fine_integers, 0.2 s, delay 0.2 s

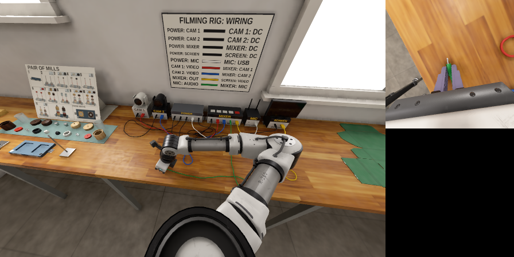R 559 195 865, 8 32 -95, 97 -24 0, 11. Base. Camera 250 9 1458, 71 8 -70, 12 -99 0
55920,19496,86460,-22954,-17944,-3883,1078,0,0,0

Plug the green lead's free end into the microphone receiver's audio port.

56125,19423,87761,-23011,-17985,-3898,18,29,0,1
